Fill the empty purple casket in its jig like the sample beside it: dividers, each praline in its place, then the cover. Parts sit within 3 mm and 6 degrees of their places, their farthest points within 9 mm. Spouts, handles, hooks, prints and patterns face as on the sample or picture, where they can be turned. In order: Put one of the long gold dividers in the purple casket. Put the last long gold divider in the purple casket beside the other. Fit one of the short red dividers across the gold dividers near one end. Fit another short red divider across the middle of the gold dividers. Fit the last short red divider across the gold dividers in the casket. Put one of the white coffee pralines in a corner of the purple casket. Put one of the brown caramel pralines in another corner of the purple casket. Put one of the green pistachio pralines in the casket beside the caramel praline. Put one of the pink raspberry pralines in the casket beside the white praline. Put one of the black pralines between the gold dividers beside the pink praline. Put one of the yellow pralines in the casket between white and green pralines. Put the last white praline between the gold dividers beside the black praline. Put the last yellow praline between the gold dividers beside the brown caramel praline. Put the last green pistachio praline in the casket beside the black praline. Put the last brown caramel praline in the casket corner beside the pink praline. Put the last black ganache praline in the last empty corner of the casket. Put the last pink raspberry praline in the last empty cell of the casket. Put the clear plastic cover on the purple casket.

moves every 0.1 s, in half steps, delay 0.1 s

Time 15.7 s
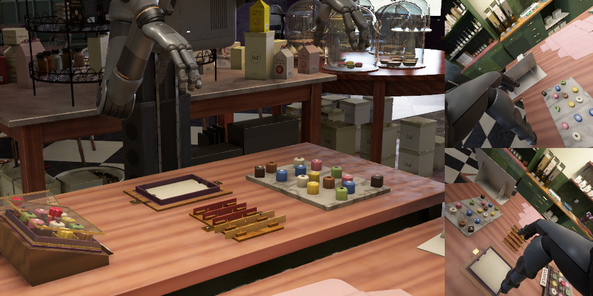C516 R475562617500600500572500430096t517487622i529606624m506607625r482607621e430585678 L571543647500600500428500569096t517513622i529394623m506393625r482393621e584503747

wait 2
Rr501490501
Rr504458495
Rr505437468
Rr504449449
Rr501478455
Rr500497477
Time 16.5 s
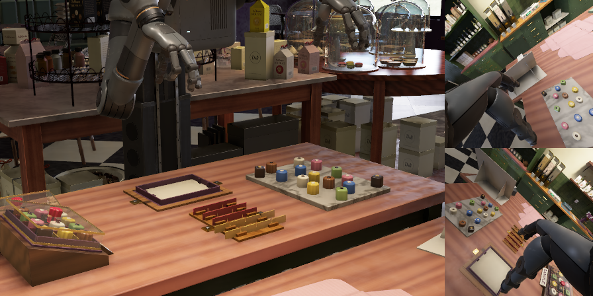C516 R475562617500600500572500430096t517487622i529606624m506607625r487543591e430585678 L571543647500600500427500569096t517513622i529394623m506393625r482393621e584503747

Rr500500492
hold
R502502496t500506502i499494501m500494500
R507506489t500511502i499489501m500488500e487496495
R512512481t500512502i499488501m500488500e475492490
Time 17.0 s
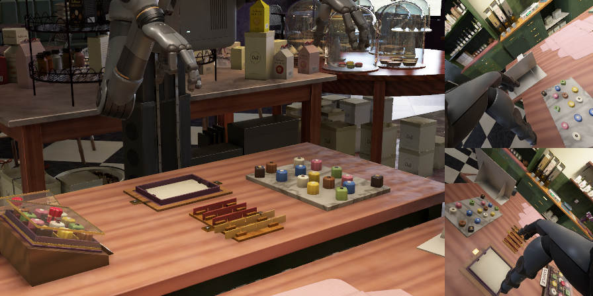C516 R475562617500600500572500430096t517488622i529604624m506606625r487540567e430584678 L571543647500600500427500569096t517513622i529394623m506393625r482393621e584503747

R518518474t500512500i499488500m500488500e477492490
R523524466500502498500t500509500i499489500m500488500
R530528457498504498500t500509499i499489500m500488500
R533530450498504498500t500511500i499489500m500488500
R537534444498504498500t500511500i499488500m500488500
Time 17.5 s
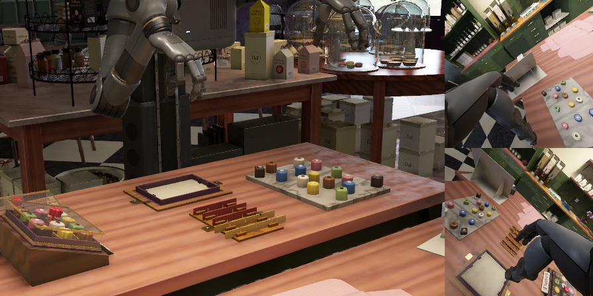C516 R480567609501600500571499429062t517506624i527584625m506585625r487540567e427583675 L570543646500600500427500569096t517513622i529394623m506393625r482393621e584503747

R538536442496506498500t500511500i499488500m500488500
R538536442496506498500t500509500i499487500m500488500
R538536442496506498500t500509500m500488500
R536536442496504496500t500510500i499493500m500495500
R538536442496504496500t500505500i500498500
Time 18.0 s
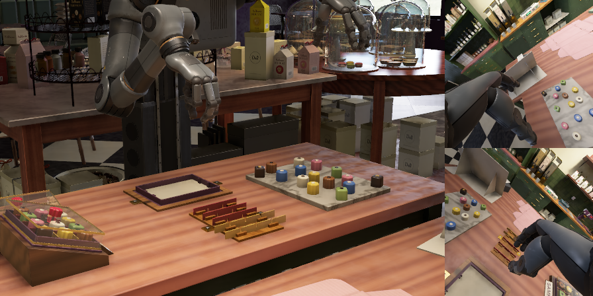C516 R491577593502600498567497426028t517521624i525566625m506566625r487540567e431581670 L571543646500600500427500569096t517513622i529394623m506393625r482393621e584503747

R538534442496506498500t500508498i499493498m500495498r500500498
R538534442498506498500t500502500i500499500m500498500r500500499
R538536442498506496500t500502500i500499500m500499500
R538536442496506496500t501510498i500496499m500497499r500500499
R538536442496506498500t500502500i500501500m500500501r500500501
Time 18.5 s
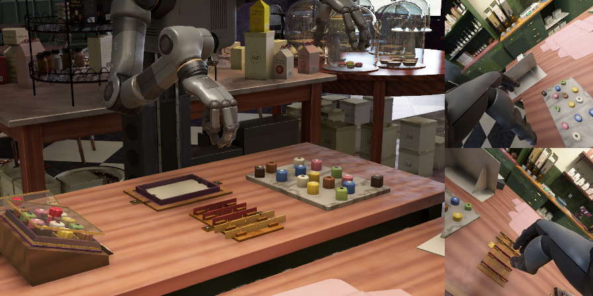C516 R501587577504600496564495423016t517529623i525561625m506562624r487540566e439578664 L571543646500600500427500569096t517513622i529394623m506393625r482393621e584503747

R538536442496506498500m500501500
R538536442496504496500m500502501
R538536442496504496500
R537536444496506498500
R533540450496506498500
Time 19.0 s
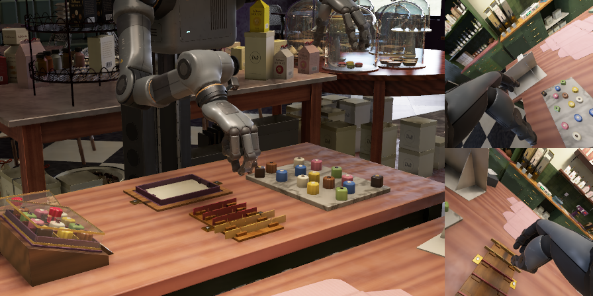C516 R510596563505600494561492421014t517532623i525562625m506562625r487540567e448573657 L571543646500600500427500569096t517513622i529394623m506393625r482393621e584503747

R526542461
R520544474498502498500
R514544481498502498500
R509540487498502498500
R505534493
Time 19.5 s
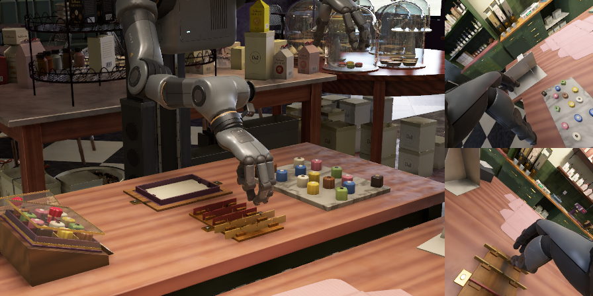C516 R517608551506599492558490419014t517532623i525562625m506563625r487540567e457567652 L571544646500600500427500569096t517513622i529394623m506393625r482393621e584503747

R504526498
R502518500
R500510500
hold
hold
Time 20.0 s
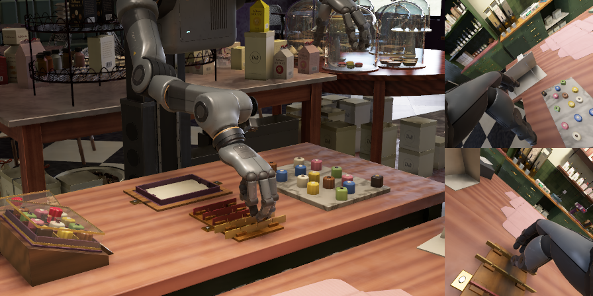C516 R518615550506599491557489419014t517532623i525562625m506563625r487540567e459566652 L571544646500600500427500569096t517513622i529394623m506393625r482393621e584503747

R500500500
R500506502
R500514502
R498520502
R498520502t500503500i500497500m500497500
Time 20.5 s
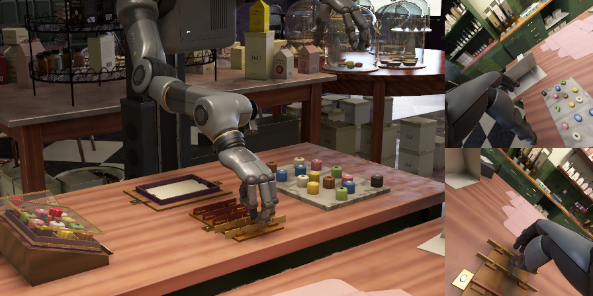C516 R518617550506599491557489419014t517532623i525562625m506563625r487540567e459566652 L571543646500600500427500569096t517513622i529394623m506393625r482393621e584503747

R500518500t500505500i500495500m500494500
R500512500
R500506500t500504500i500495500m500494500
Rt500504500i500495500m500494500
Rt500504500i499495500
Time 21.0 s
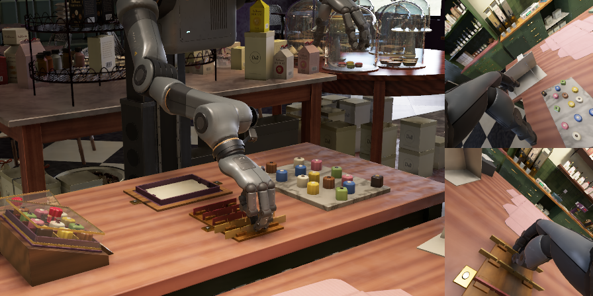C516 R518621551506599491557489419003t517537624i524556625m506555625r487540567e459566652 L571543647500600500427500569096t517513622i529394623m506393625r482393621e584503747

Rt500505500i500496500m500498499
Rt501506498i500497499m500496498r500500499
Rt502518493i499491496m500490495r500500497
Rt504528486i499486493m500485491
Rt504530485i499485493m500484491r500500497
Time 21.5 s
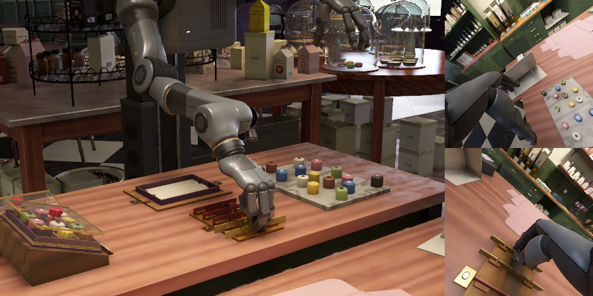C516 R518621551506599491557489419000t517540623i524553625m506553625r487540565e459566652 L571544646500600500427500569096t517513622i529394623m506393625r482393621e584503747

R500498500i499484492m500483490r500500497
R500488500m500484491r500500497
R498476502r500500497
R493456509r500500497
R486446519
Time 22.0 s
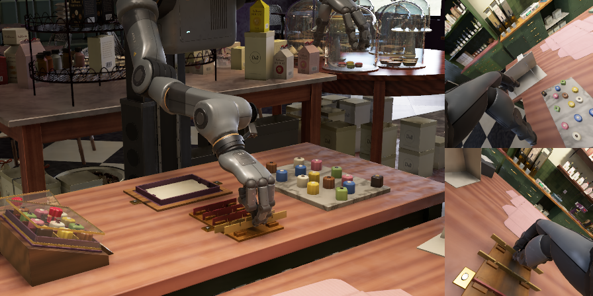C516 R518617551506599491557489419000t516540623i524553624m506552625r487540560e459567652 L571544646500600500427500569096t517513622i529394623m506393625r482393621e584503747

R468458545502500498500r500501498
R451480571
R440494584502498498500
R438498588502498498500r500501499
R438500587504498498500
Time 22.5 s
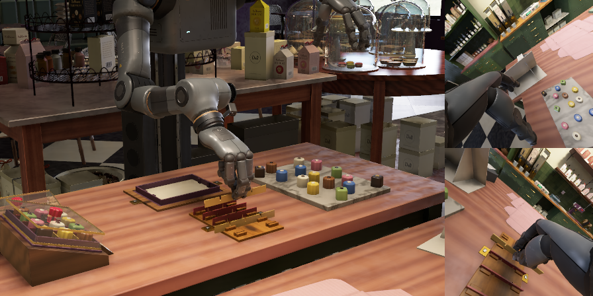C516 R507609567508599491557488419000t516541623i524553624m506552625r487541558e445578663 L571543646500600500427500569096t517513622i529394623m506393625r482393621e584503747

R440500588504498498500
R440500586504498498500t505529485r500501499
R438500587
R438500587504498498500e450514583
R440500588
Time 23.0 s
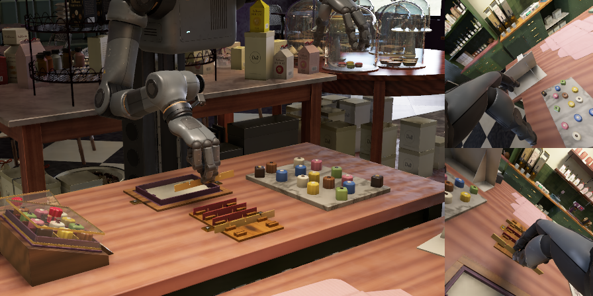C516 R490609590510599493558488419000t517541623i524553624m506552625r486543557e428586684 L571544646500600500427500569096t517513622i529394623m506393625r482393621e584503747

R440500586504498498500
R440500584
R447504576e447484578
R458510562e437476558
R475520537e455480533
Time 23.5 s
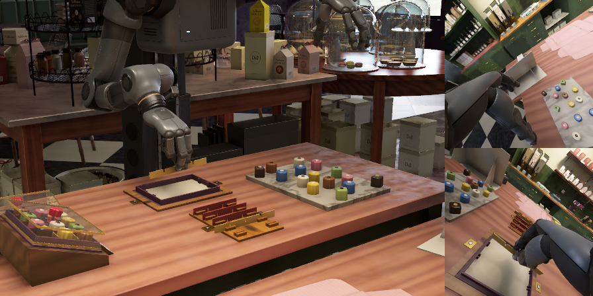C516 R475609612511599494559488420000t517541623i524553624m506552625r486543556e414585707 L571543647500600500427500569096t517513622i529394623m506393625r482393621e584503747

R489524513502498500500
R498518502
R500508500502500500500
R502500502
hold
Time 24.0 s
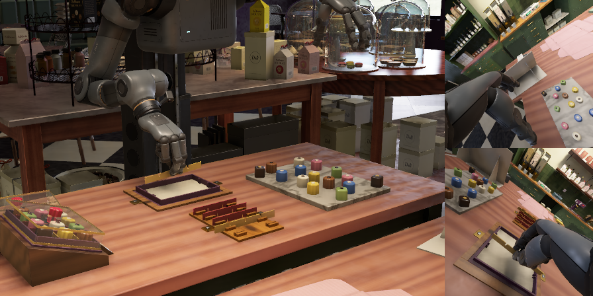C516 R473613615511599495559489420000t517541623i524553624m506552625r486543556e408583712 L571544646500600500427500569096t517513622i529394623m506393625r482393621e584503747

R500500500
R498508498498496500500
R498514498494492503500
R500516500
R500512500
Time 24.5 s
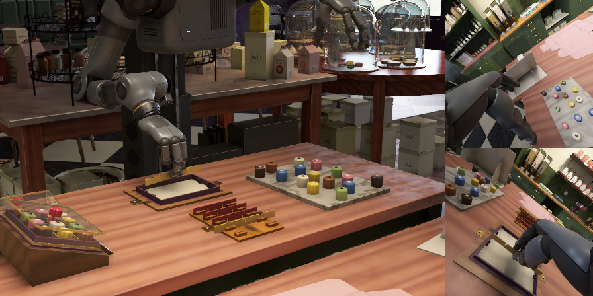C516 R473614615511599494561488422000t517541623i524553624m506552625r486543556e407582712 L571544646500600500427500569096t517513622i529394623m506393625r482393621e584503747

R500506500
hold
hold
hold
R500504500
R498510500
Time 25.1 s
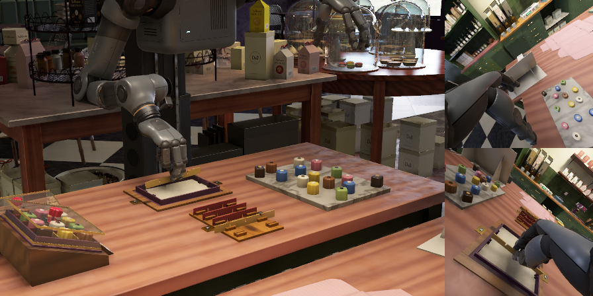C516 R473616615511599493562488422000t517541623i524553624m506552625r486543556e407582712 L571543646500600500427500569096t517513622i529394623m506393625r482393621e584503747

R498510498
R498508498
R498506498
hold
hold
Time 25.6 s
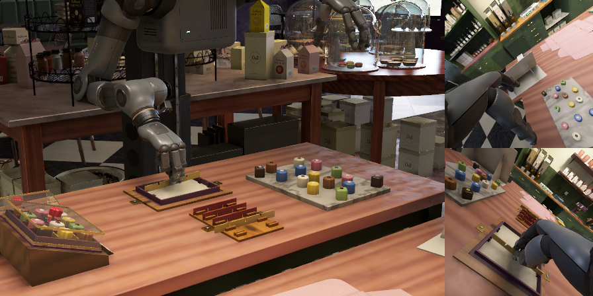C516 R472618614511599493562488422000t517541623i524553624m506552625r486543556e407582713 L571543646500600500427500569096t517513622i529394623m506393625r482393621e584503747

R500500500
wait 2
R500504500500502502500
R500506500498502502500
R502508500498500504500
R502510502496500504500
R502510502496500504500
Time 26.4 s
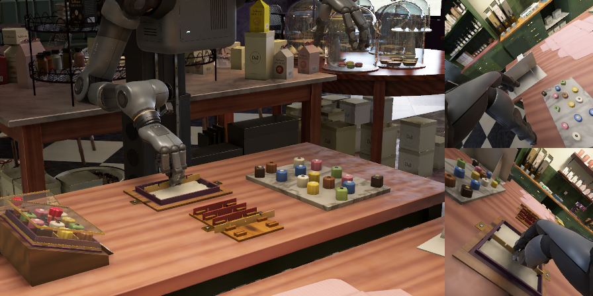C516 R472620614509599492561489422000t517541623i524553624m506552625r486543556e408583713 L571543647500600500427500569096t517513622i529394623m506393625r482393621e584503747

R500510502496500504500
R502506502t505528486i499482492
R500504502
hold
hold
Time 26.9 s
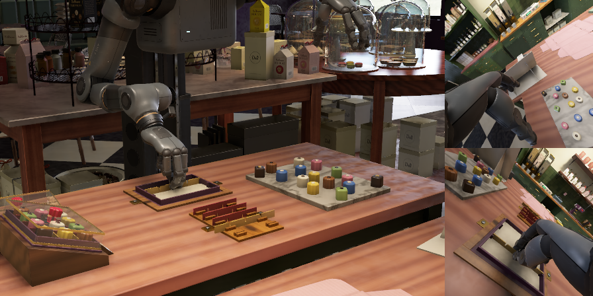C516 R472621614506599490562488422000t517541623i524553625m506552625r486543556e409583714 L571543647500600500427500569096t517513622i529394623m506393625r482393621e584503747

R500502500t502515494i499491496m500492496
R500500500t499500500i500500499m500499500
Rt500499500i500501500m500501500
Rt500499500i500501500m500502500
Rt500498500i500501500m500502499
Rt500497500i500502500m500502500
Rt500491500i501508500m500508499r500499504
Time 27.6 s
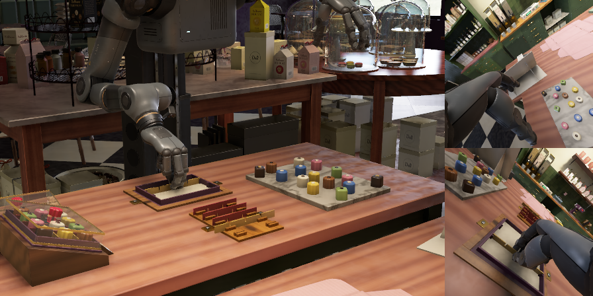C516 R472621614506599490562488422000t517539623i524556625m506555625r486543556e409583714 L571544647500600500427500569096t517513622i529394623m506393625r482393621e584503747

R500498500t500490501i501507500m500507500r500499505
R500488500t500490501i500504500r500499505
R502476498t500492501r500499505
R509458487t500499500r500499505
R519446472t500503500r500499504
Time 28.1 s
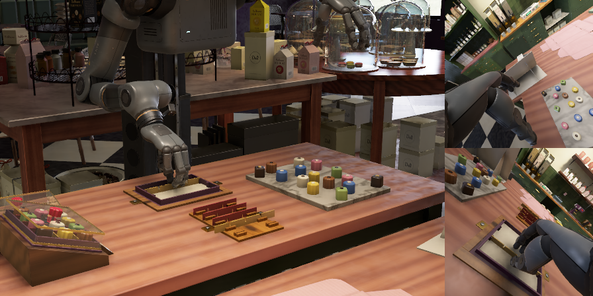C516 R472619614506599490562488422018t517528624i525562625m506562625r487541562e409583713 L571543646500600500427500569096t517513622i529394623m506393625r482393621e584503747

R537460446500502502500t500504500
R555484424t500503500
R564496411500502500500
R566498411502504500500
R564496411
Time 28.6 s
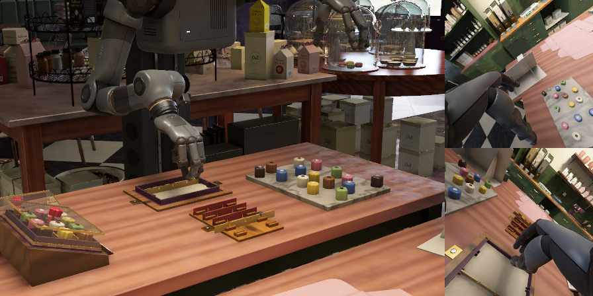C516 R484611599505599491561489421015t517531624i525562625m506562625r487540566e418586694 L571543646500600500427500569096t517513622i529394623m506393625r482393621e584503747

R564496413500502498500
R564498413498502498500
R564498411498504498500
R564498411
R562500413500502500500
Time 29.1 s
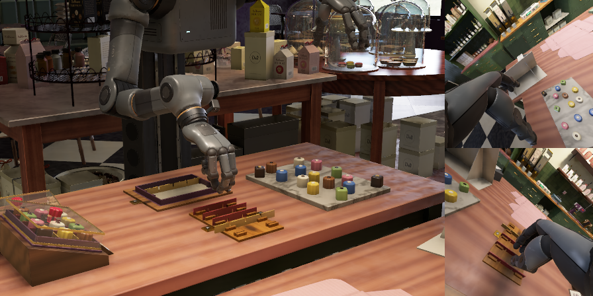C516 R501610575506599492558490420014t517531624i525562625m506562625r487540566e435582671 L571543647500600500427500569096t517513622i529394623m506393625r482393621e584503747

R553508428
R541518446498502500500
R521524470
R505526491
R498518502
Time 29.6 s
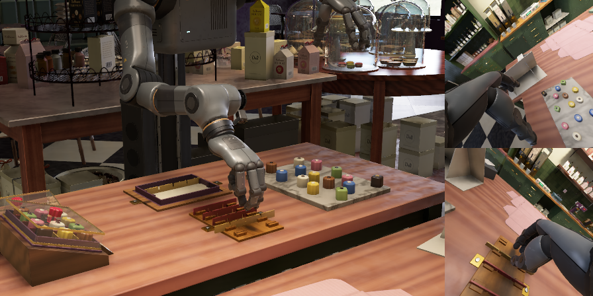C516 R513612558506600492557491419014t517531624i525562625m506562625r487540566e450573657 L571544646500600500427500569096t517513622i529394623m506393625r482393621e584503747

hold
hold
hold
R500508500
R500514500500500498500
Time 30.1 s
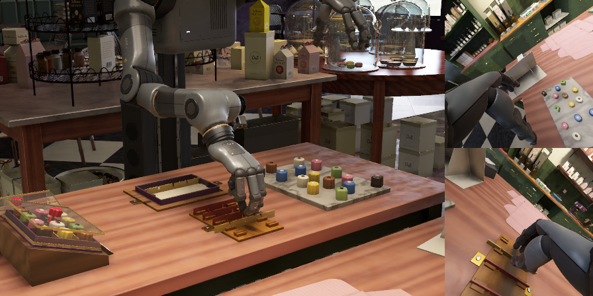C516 R513615558506599491557490419014t517531624i525562625m506562625r487540566e450573657 L571543646500600500427500569096t517513622i529394623m506393625r482393621e584503747

R502520500
R500522500t500503500i500497500m500497500
R500518500t500505500i499494500m500495500
R500512500m500495500
R500506500t500505500i499494500m500494500
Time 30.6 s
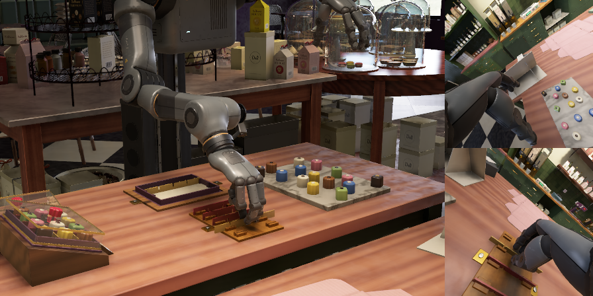C516 R513620558507599491557489419012t517533624i525561625m506561625r487540566e451573658 L571543646500600500427500569096t517513622i529394623m506393625r482393621e584503747

Rt500505500i499494500m500494500
Rt500505500m500494500
Rt500502499m500499499
R500504500t501512496i499493497m500495497r500500499
Rt503524489i499488494m500490493r500500497
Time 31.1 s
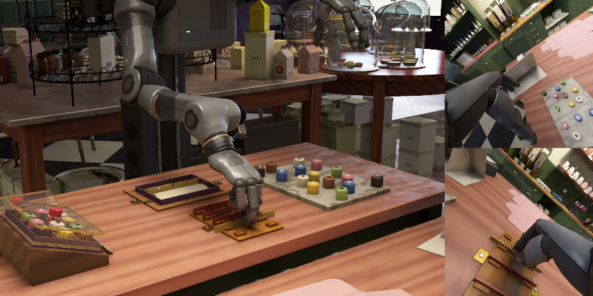C516 R513620558507599491557489419000t517538624i524553626m506553625r487540566e451573658 L571543647500600500427500569096t517513622i529394623m506393625r482393621e584503747

Rt505532484i499484492m500486492
Rt505530485r500500497
R500500500i499483492m500486492r500500497
R500490500r500500497
R498474502r500500497
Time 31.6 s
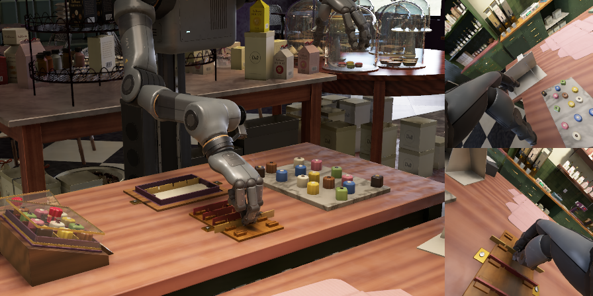C516 R513621558507599491557489419000t516540623i524553625m506553624r487540563e451573658 L571543647500600500427500569096t517513622i529394623m506393625r482393621e584503747

R493454511
R482444524r500501497
R463458552500498498500
R443482578502498498500
R434494589504498498500r500501499
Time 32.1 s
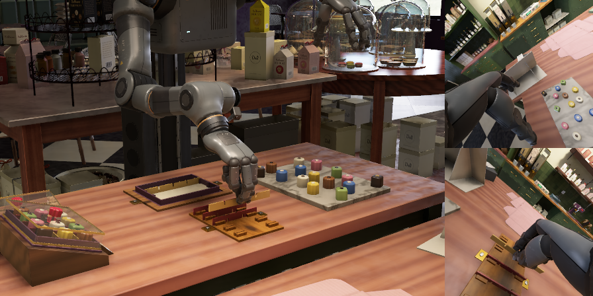C516 R509611563507599491557488419000t516540623i524553625m506553624r487541558e444577662 L571544646500600500427500569096t517513622i529394623m506393625r482393621e584503747

R436496589504498496500
R437498591504498496500
R437500591504498498500e442520584
R437500591504498498500e444514586
R436500589504498498500e442506586
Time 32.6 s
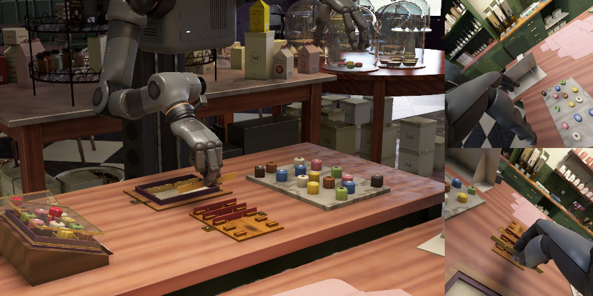C516 R494609585510599493558488419000t516540623i524553625m506553624r487542557e426585683 L571543646500600500427500569096t517513622i529394623m506393625r482393621e584503747

R442502580504498498500e448498580
R451508569504498498500e459494572
R470518541
R489522515
R500518502
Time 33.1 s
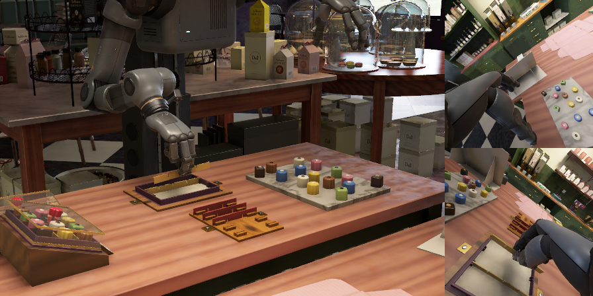C516 R478611606512599495559488420000t516540623i524553625m506553624r487542557e414585703 L570543647500600500428500569096t517513622i529394623m506393625r482393621e584503747

R500508500
hold
hold
hold
hold
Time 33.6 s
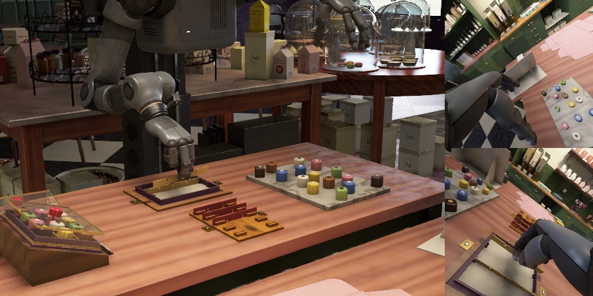C516 R478613607512599495559489420000t516540623i524553625m506553624r487542557e414585704 L571544646500600500427500569096t517513622i529394623m506393625r482393621e584503747

R502508500
R502514500498502500500
R500516502
R498514502
hold
